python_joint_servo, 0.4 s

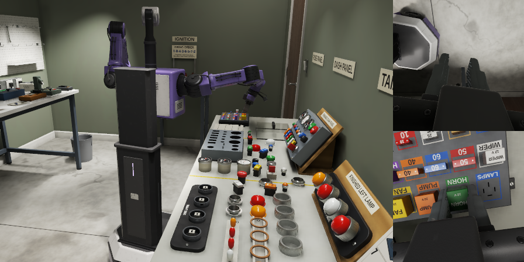R joints 127 68 39 84 -27 -92 -71, 496 -418 59, -7 34 -94, 98 20 0, 27. L joints 168 2 -26 123 18 -53 75, 383 395 131, 0 0 -100, 100 0 0, 28. Torso joints 710. Base. Camera -1445 -836 520, 89 34 -29, 36 -93 1
right.servo_j([2.212, 1.188, 0.674, 1.472, -0.472, -1.605, -1.235])
right.gripper.move(0.027)
left.servo_j([2.934, 0.041, -0.450, 2.143, 0.318, -0.926, 1.316])
left.gripper.move(0.028)
torso.move(0.710)
base.move(0.000, 0.000, 0.000)

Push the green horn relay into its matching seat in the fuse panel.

right.servo_j([2.157, 1.171, 0.671, 1.453, -0.482, -1.548, -1.281])
right.gripper.move(0.000)
left.servo_j([2.927, 0.038, -0.444, 2.136, 0.321, -0.931, 1.323])
